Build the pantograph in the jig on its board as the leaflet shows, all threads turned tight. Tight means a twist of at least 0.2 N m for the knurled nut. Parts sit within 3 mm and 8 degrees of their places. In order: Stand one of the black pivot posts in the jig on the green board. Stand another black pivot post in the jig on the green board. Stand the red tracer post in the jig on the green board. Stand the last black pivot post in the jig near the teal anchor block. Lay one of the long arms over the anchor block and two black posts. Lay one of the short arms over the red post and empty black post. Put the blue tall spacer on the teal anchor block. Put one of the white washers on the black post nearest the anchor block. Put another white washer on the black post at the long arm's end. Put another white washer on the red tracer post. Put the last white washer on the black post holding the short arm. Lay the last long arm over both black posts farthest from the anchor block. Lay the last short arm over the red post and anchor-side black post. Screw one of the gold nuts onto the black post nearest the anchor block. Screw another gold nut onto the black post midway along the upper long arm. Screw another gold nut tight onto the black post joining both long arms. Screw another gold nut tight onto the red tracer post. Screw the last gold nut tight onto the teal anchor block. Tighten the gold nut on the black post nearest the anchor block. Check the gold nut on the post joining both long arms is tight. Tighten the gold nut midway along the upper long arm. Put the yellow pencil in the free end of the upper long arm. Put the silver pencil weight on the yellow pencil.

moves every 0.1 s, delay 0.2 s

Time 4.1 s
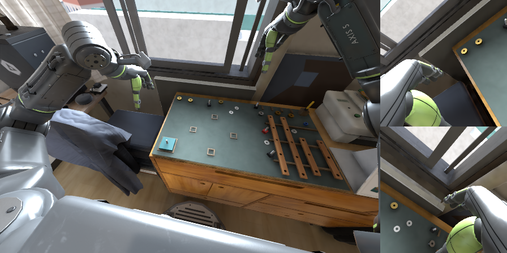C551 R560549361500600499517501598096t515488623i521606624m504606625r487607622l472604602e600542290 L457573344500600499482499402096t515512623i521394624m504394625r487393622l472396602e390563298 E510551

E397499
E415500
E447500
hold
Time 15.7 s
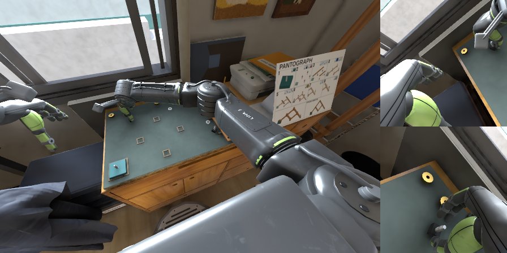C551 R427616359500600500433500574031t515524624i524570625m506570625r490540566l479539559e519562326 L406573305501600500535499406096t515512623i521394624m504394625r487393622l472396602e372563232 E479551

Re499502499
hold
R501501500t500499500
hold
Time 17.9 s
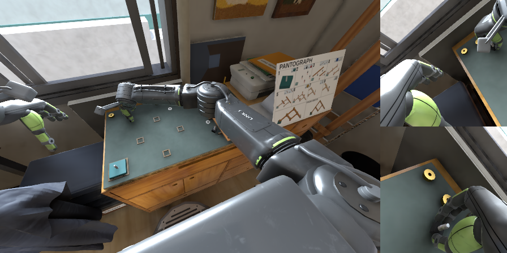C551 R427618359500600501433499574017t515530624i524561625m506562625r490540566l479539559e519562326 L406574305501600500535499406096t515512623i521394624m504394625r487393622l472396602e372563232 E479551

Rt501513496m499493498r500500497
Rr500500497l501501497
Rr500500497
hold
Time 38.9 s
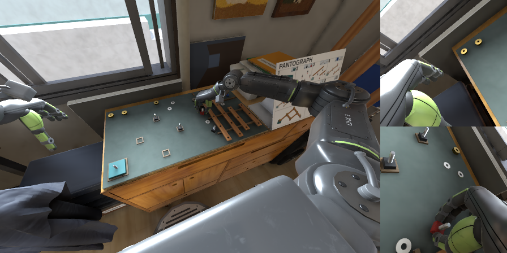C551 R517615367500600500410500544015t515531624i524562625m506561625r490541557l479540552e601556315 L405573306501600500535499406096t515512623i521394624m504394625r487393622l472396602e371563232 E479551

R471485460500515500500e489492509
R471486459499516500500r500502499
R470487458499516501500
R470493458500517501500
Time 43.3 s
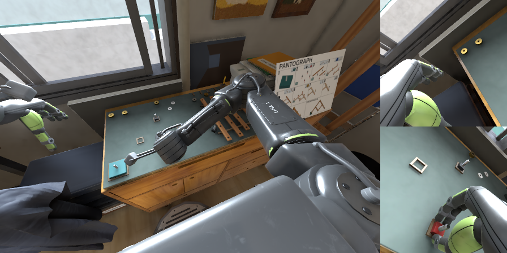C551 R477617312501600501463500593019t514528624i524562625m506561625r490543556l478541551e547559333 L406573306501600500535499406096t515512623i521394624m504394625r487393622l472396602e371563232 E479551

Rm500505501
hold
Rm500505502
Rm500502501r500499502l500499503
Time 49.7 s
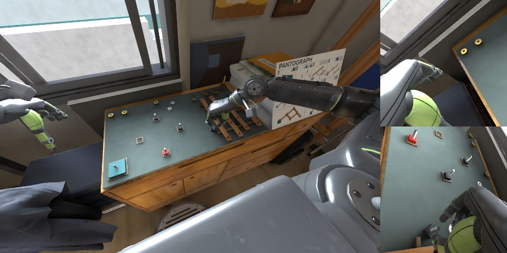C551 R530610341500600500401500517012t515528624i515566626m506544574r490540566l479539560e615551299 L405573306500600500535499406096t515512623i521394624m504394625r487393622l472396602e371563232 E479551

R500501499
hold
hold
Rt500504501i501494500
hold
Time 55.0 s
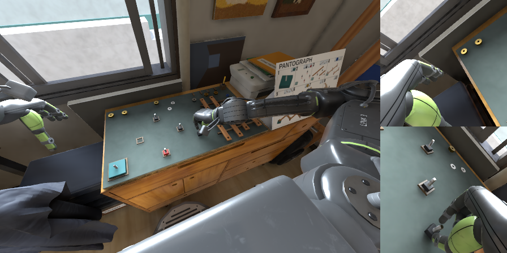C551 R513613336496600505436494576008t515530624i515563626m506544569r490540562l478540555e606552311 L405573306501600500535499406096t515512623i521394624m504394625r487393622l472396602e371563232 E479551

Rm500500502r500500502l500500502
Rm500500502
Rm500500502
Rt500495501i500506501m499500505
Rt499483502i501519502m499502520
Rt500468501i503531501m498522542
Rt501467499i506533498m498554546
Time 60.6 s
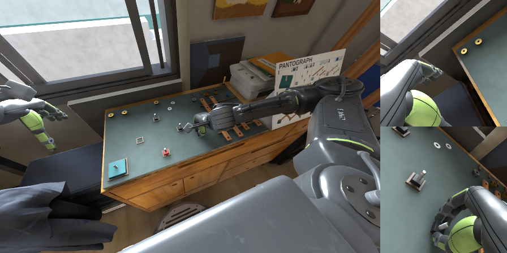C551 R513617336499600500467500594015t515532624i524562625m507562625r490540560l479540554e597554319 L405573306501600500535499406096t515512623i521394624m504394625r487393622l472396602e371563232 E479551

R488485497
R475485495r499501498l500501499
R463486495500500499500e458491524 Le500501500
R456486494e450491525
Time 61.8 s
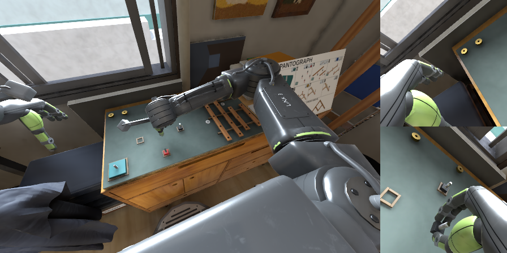C551 R468608330501600500466501594015t515532624i524562625m507562625r490543556l478541551e551549334 L405573306501600500535499406096t515512623i521394624m504394625r487393622l472396602e371563232 E479551

R459503493e460504492
R472504495501500501500
R484504497501500501500
R494502499
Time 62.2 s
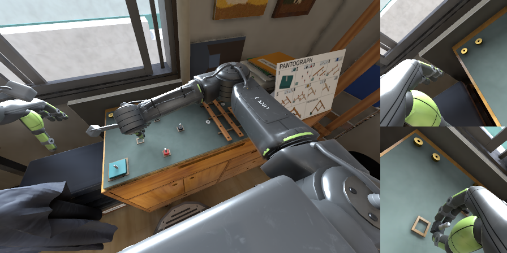C551 R449609328500600501465499594015t515532624i524562625m507562625r490543556l478541551e531551331 L406573306501600500535499406096t515512623i521394624m504394625r487393622l472396602e372563232 E479551

hold
hold
hold
R500502500499500498500
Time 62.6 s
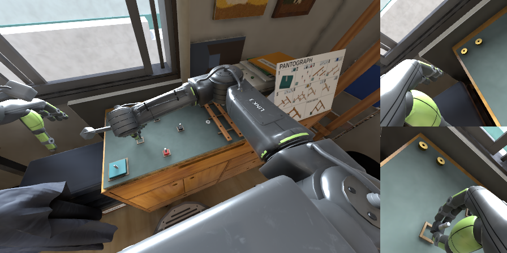C551 R446610327499600501465498594015t515532624i524562625m507562625r490543556l478541551e527552330 L406573306501600500535499406096t515512623i521394624m504394625r487393622l472396602e372563232 E479551

R500505500498500495500
R500507500496500492500
R499507501496500491500
R499506500496500492500
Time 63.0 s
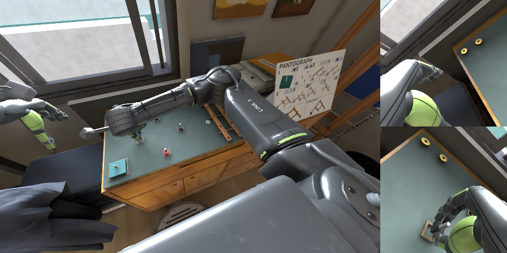C551 R446612328504600499465502594015t515532624i524562625m507562625r490543556l478541551e525552330 L406573306501600500535499406096t515512623i521394624m504394625r487393622l472396602e372563232 E479551

R500505500497501494500
R501503499t502513496i498492498
R502502499
R502502500
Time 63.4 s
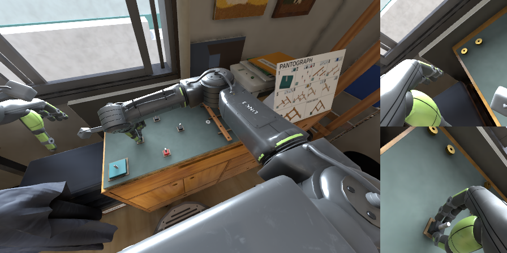C551 R445615328515599493467511594015t515532624i524562625m507562625r490543556l478541551e521553328 L406573306501600500535499406096t515512623i521394624m504394625r487393622l472396602e372563232 E479551

R501502500
R500501500
R499499500
R499499500
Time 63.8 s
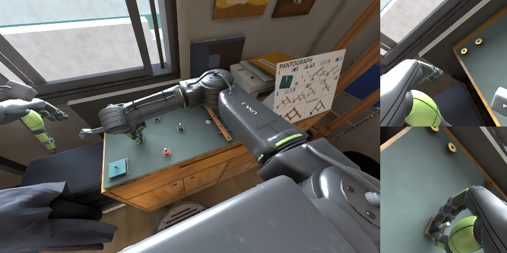C551 R445616328515599493467511594015t516531624i523562626m507562625r490543556l478541551e520554328 L406573306501600500535499406096t515512623i521394624m504394625r487393622l472396602e372563232 E479551

R499499500501500501500
R501500500503500505500
R503500499504499509500
R505501499505499512500i500494498m499495499
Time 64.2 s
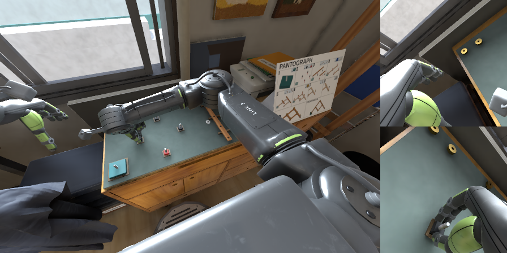C551 R445617328514599495467510594015t515531624i523561626m507561625r490543556l478541551e520554328 L406573306501600500535499406096t515512623i521394624m504394625r487393622l472396602e372564232 E479551

R505501498505500511500
R503501498503500507500
R502501499
hold
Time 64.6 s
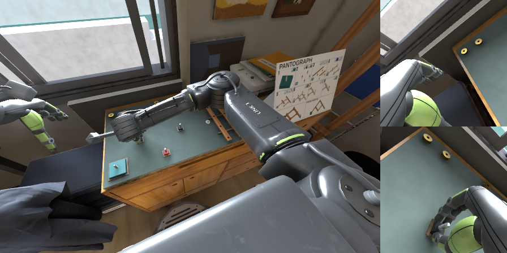C551 R445617328499600502465498594016t515531624i524561626m506561625r490543556l478541551e526556330 L406573306501600500535499406096t515512623i521394624m504394625r487393622l472396602e372564232 E479551

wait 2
Rt501507498i499497499m500497499
Rt500501500i500500501m500499500
Rt500498500i500502500m500502500
Rt500496500i500504500m500505500
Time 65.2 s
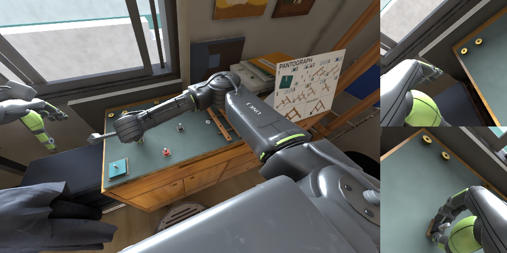C551 R446617328498600502465497594016t515531624i524561626m506561625r490543556l478541551e527557330 L406573306501600500535499406096t515512623i521394624m504394625r487393622l472396602e372564232 E479551

Rt500496499i500505499m500506500
Rt500497500
Rt500499500i500503500m500504501r500499501l500500501
Rr500498504l500500503
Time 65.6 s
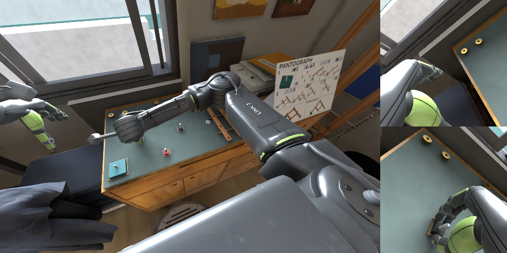C551 R446618328498600502465497594023t515527624i524565626m506564625r490543556l478541551e527557330 L406573306501600500535499406096t515512623i521394624m504394625r487393622l472396602e372564232 E479551

Rr500499503l500499503
Rr500498506l501498505
Rr500499504
Rl500500503
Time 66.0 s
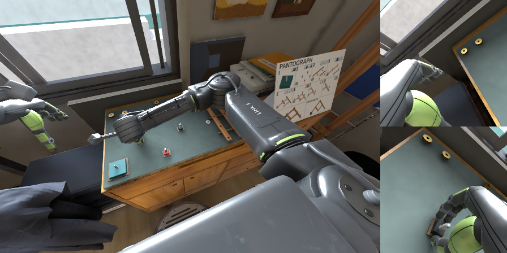C551 R446618328498600502465498594027t515526624i524568626m506568626r490542559l478541553e527557330 L406573306501600500535499406096t515512623i521394624m504394625r487393622l472396602e372563232 E479551

Rr500500502l500500502
R505494501500499500500t500497500i500504500m500503500r500500502e502493501
R510485503499497498500r500500502l501499502
R520481509499492498500r500500502
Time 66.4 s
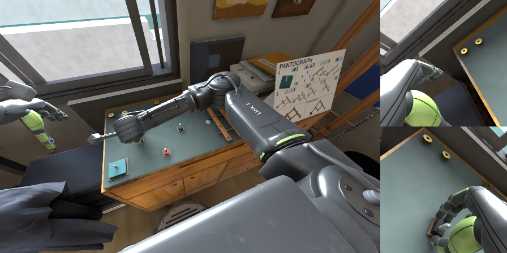C551 R446618328498600502465498594027t515526624i524568626m506568626r490540563l478540557e527557330 L406573306501600500535499406096t515512623i521394624m504394625r487393622l472396602e372563232 E479551

R534482517499485499500
R545485521499479500500
R549486522500477500500e572487503
R548486522500478500500e568488496
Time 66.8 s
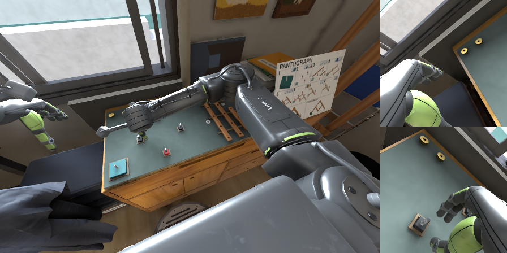C551 R454611332500600500454500589033t515523624i524571626m506571626r490540565l479539559e539551333 L406573306501600500535499406096t515512623i521394624m504394625r487393622l472396602e372563232 E479551

R547486522500479500500e565491490
R546488522500479500500e560493485
R547492523500478499500
R548496523500478499500
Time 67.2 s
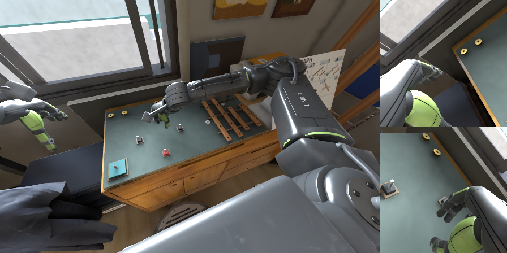C551 R474606341499600500427499569034t515523624i524572626m506571626r490540566l479539559e569547331 L405574305501600500535499406096t515512623i521394624m504394625r487393622l472396602e371564231 E479551

R547498523500478500500
R548502523500478500500
R548503523501477500500
R548504522501477499500
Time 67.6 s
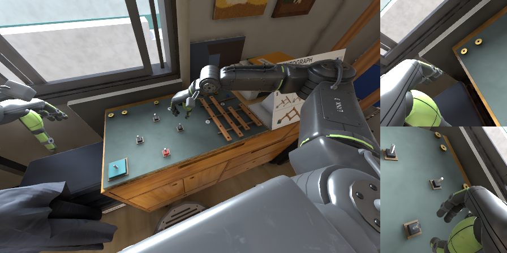C551 R495604351500600500409500542034t515523624i524572626m506571626r490540566l479539559e590546323 L405573306501600500535500406096t515512623i521394624m504394625r487393622l472396602e371563232 E479551

R547504522500477499500
R547504522500477500500e505506497
R547505522500477500500e500504500
R547506522500477499500e494505504
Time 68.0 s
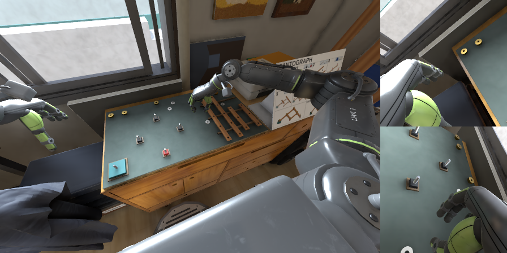C551 R516606362500600500400500510034t515523624i524572626m506571626r490540566l479539559e599551317 L405573306501600500535499406096t515512623i521394624m504394625r487393622l472396602e371564232 E479551

R546505521501477499500e489504509
R538507518501481500500
R524510511500488500500
R511508505500494499500
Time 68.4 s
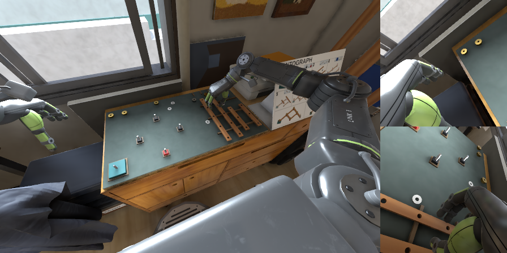C551 R537608371500600500403500476034t515523624i524572626m506571626r490540566l479539559e598553318 L405573306500600500535500406096t515512623i521394624m504394625r487393622l472396602e371563232 E479551

hold
R500500499
hold
R500499499
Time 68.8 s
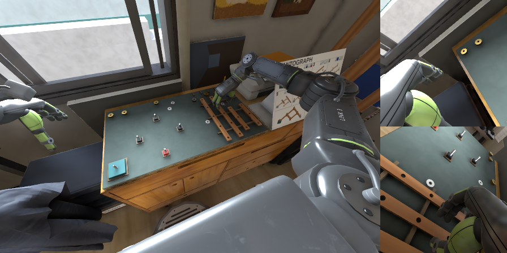C551 R544611375499600500406499465034t515523624i524572626m506571626r490540566l479539559e595554320 L405573305500600500535499406096t515512623i521394624m504394625r487393622l472396602e371563232 E479551

R499502499
R499508499
R499512499
R499512499
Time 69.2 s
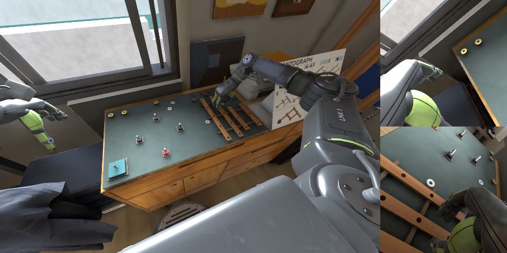C551 R543612375500600500406500465034t515523624i524572626m506571626r490540566l479539559e595555320 L405573306500600500535499406096t515512623i521394624m504394625r487393622l472396602e371563232 E479551

R500508499
hold
hold
hold
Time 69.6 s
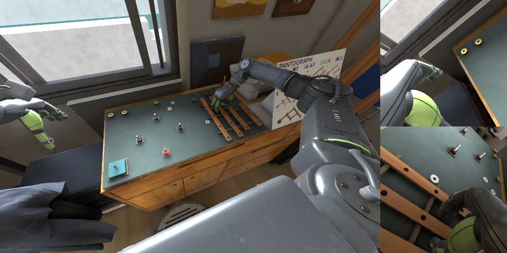C551 R543617375500600500406500465034t515523624i524572626m506571626r490540566l479539559e594557320 L405573306500600500535499406096t515512623i521394624m504394625r487393622l472396602e371563232 E479551

hold
Rt500505501i500494500m500494500
hold
Rt500505500i500494500m500494500
Rt500506500i500494500m500494500
Rt500506500i500494500m500494500
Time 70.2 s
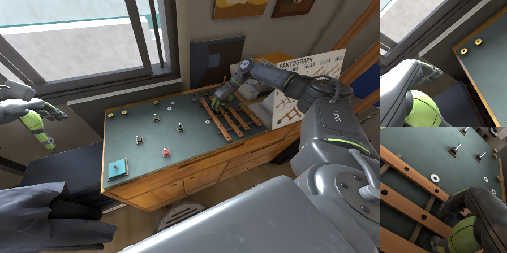C551 R543617375500600500406500465026t515526625i524567626m506567626r490540566l479539559e594557320 L405573306500600500535499406096t515512623i521394624m504394625r487393622l472396602e371563232 E479551

Rt500502500i500494500m500497500
Rt500508498i499496499m500496498
Rt502521492i498491496m500491495r500500498l500501498
Rt503533486i497486494m500486493r500500497l501500497
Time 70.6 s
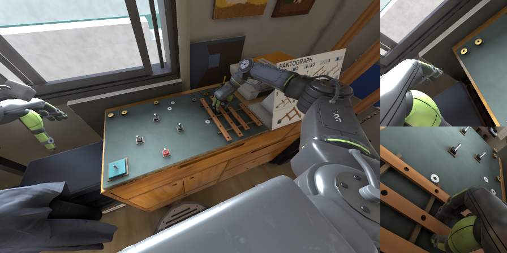C551 R543617375500600500406500465019t515528626i524562626m506562626r490540566l479539559e594557320 L405573306500600500535499406096t515512623i521394624m504394625r487393622l472396602e371563232 E479551

Rt504535484i497484493m499484492
Rt504534485i497483493m499483492r500500497l501500497
Rt504533486r500500497
Rl500500498
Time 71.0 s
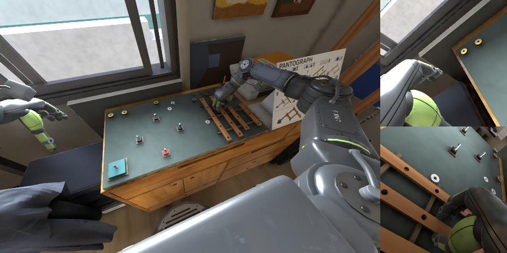C551 R543617375500600500406500465016t515531624i523562625m507562625r490540563l479539557e594557320 L405573306500600500535499406096t515512623i521394624m504394625r487393622l472396602e371563232 E479551

Rr500500497l500500498
hold
Ri498483494r500501498l501499500
hold
hold
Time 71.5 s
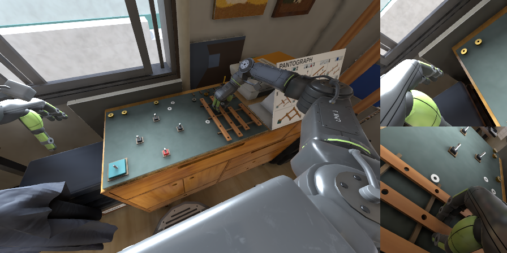C551 R543617375500600500406500465016t515531624i523562625m507562625r491540559l479539554e594557320 L405573306500600500535499406096t515512623i521394624m504394625r487393622l472396602e371563232 E479551

hold
hold
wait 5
R496491497
R491484495500502500500
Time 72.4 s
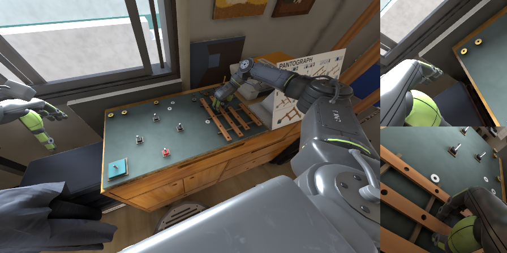C551 R543617375500600500406500465016t515531624i524562625m507562625r491541558l480538554e594557320 L405573306500600500535499406096t515512623i521394624m504394625r487393622l472396602e371563232 E479551

R479482490501505500500
R467483485501507500500
R458486481500509500500e500491501
R455489480500510500500
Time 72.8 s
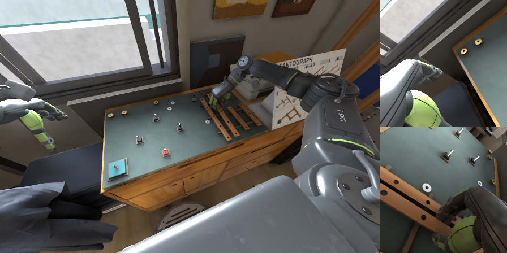C551 R536612372500600501405500470016t515531624i524562625m507562625r491541558l480538554e595555319 L405573305500600500535499406096t515512623i521394624m504394625r487393622l472396602e371563232 E479551

R454490480500510500500
R454491479500511500500
R455492479500511501500
R455492479500510501500e484492509
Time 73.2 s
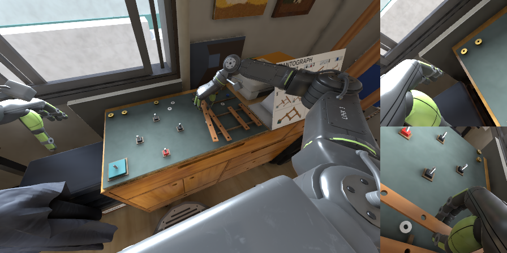C551 R517607364501600500401501484016t515531624i524562625m507562625r491541558l480538554e595552320 L405573306500600500535499406096t515512623i521394624m504394625r487393622l472396602e371563232 E479551

R455492480500510500500e481489511
R454492480500511500500e477489512
R454495479500511501500e474489512
R454498479500511501500e470488512
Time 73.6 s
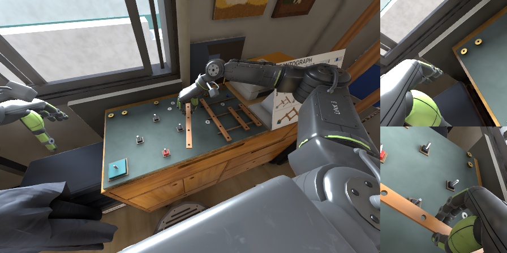C551 R497605355501600500400501500016t515531624i524562625m507562625r491541558l480538554e588550324 L405574306500600500535499406096t515512623i521394624m504394625r487393622l472396602e371564232 E479551

R454499479500511501500
R454499479500510501500
R454500479500511501500
R454501479500511501500
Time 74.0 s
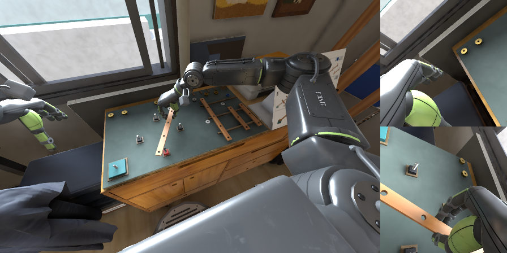C551 R476604347500600501401500516016t515531624i524562625m507562625r491541558l480538554e575544329 L405573305501600500535499406096t515512623i521394624m504394625r487393622l472396602e371563232 E479551

R455501480500511501500e455492505
R458501481500511501500
R469502485500508501500
R482503491500505501500
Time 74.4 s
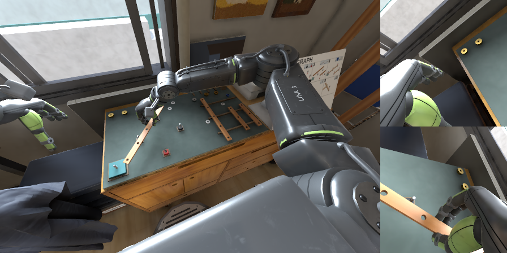C551 R456605338500600501405500531016t515531624i524562625m507562625r491541558l480538554e557541333 L406573305501600500535499406096t515512623i521394624m504394625r487393622l472396602e371563232 E479551

R492502496
hold
hold
hold
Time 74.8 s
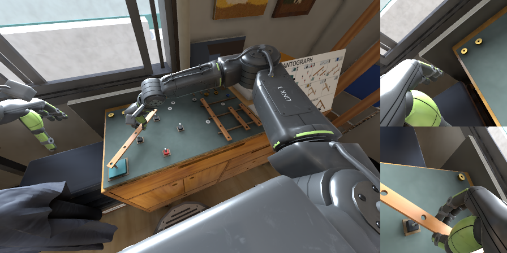C551 R448606335499600501407499537016t515531624i524562625m507562625r491541558l480538554e546541333 L406573306501600500535499406096t515512623i521394624m504394625r487393622l472396602e372563232 E479551

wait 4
R502499499
hold
hold
hold
R502505500499500501500
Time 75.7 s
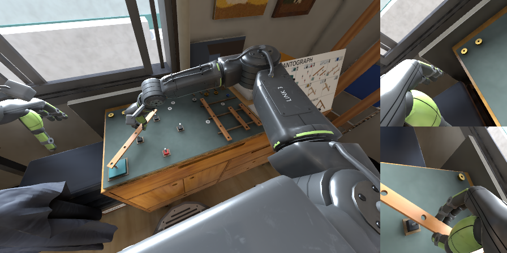C551 R449606335499600501407499537016t515531624i524562625m507562625r491541558l480538554e546541333 L406573305501600500535499406096t515512623i521394624m504394625r487393622l472396602e371563232 E479551

R502511501498500501500
R502511501
R501508500
R501503499500500501500
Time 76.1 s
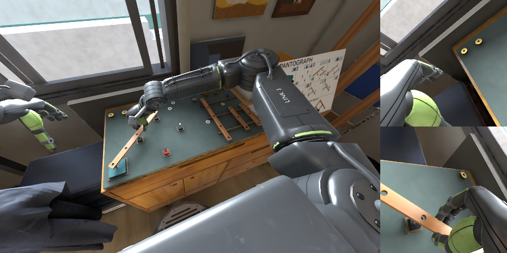C551 R449609335498600499407499537016t515531624i524562625m507562625r491541558l480538554e547543333 L406573306501600500535499406096t515512623i521394624m504394625r487393622l472396602e372563232 E479551

hold
hold
R501504499
R501510499
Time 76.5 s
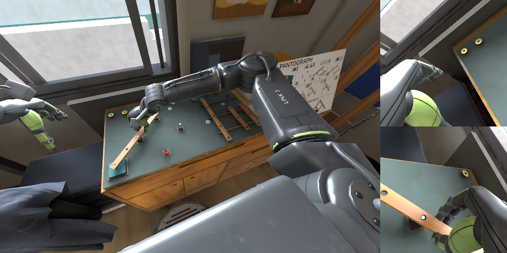C551 R449611335498600499407498537016t515531624i524562625m507562625r491541558l480538554e547545333 L406573305501600500535499406096t515512623i521394624m504394625r487393622l472396602e372563232 E479551

R501512499
R501509500
R501505500
hold
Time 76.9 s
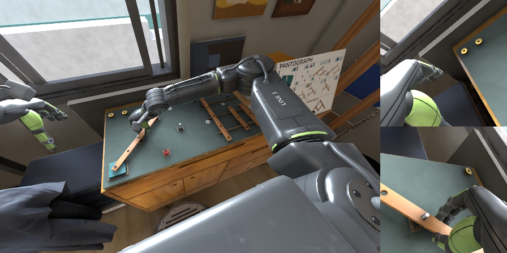C551 R449615335498600499407498537016t515531624i524562625m507562625r491541558l480538554e547547333 L406573305501600500535499406096t515512623i521394624m504394625r487393622l472396602e372563232 E479551

hold
Rt503526491i498487496m499487495l500499500
Rt501509498i499496499m500495499l500499500
Rt500499500i500501500m500501500l500501500
Rt500497500i500503500m500503500l500501500
Rt500496499i500505499m500505499
Rt500494499i500507499m499507499r500500502l500500502
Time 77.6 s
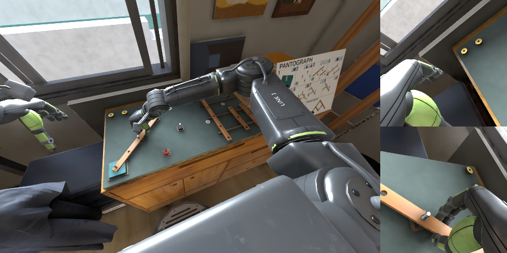C551 R449616335498600499407498537019t516529625i524563626m507563626r491541558l479538554e546548334 L406573306501600500535499406096t515512623i521394624m504394625r487393622l472396602e372563232 E479551

Rt500496500i500504500m499505500
Rt500498500m499502500r500499506l500501504
Rt500501500
Rr499500504l500501503
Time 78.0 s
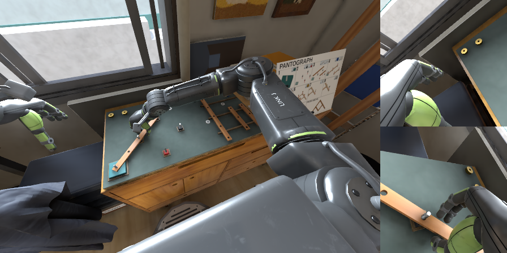C551 R449616335498600499407498537031t515524624i524569625m506570625r491541560l479539556e546548334 L406573306501600500535499406096t515512623i521394624m504394625r487393622l472396602e372563232 E479551

Rr499500502l500500502
Rr500500502
Rr500500501
R502497499t499497500i500502500m500502500
R505488500501503499500
R511480501501507498500e504482499
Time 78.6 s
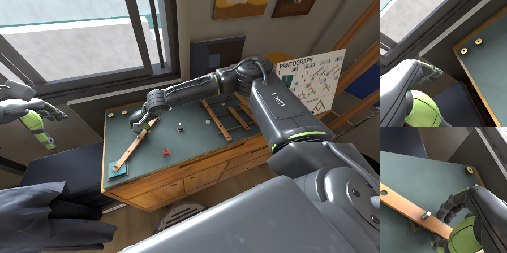C551 R449616335498600499407498537029t516525624i524569625m506569625r490540566l478539560e546548334 L406573306501600500535499406096t515512623i521394624m504394625r487393622l472396602e372563232 E479551

R526481504500515498500
R541488508500524499500
R550492510500529500500
R552493511500530500500
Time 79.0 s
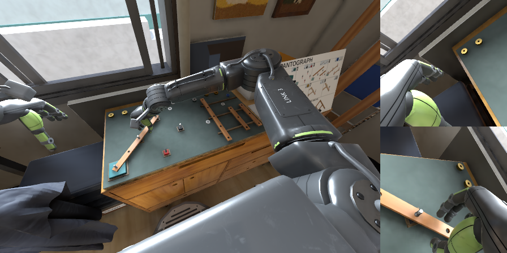C551 R455610336500600500412500548034t515522624i524571626m506571625r490540566l478539560e550543333 L406573305501600500535499406096t515512623i521394624m504394625r487393622l472396602e372563232 E479551

R551494511500530500500e529495495
R550494511500530499500
R550495510500530499500
R551496510500531500500
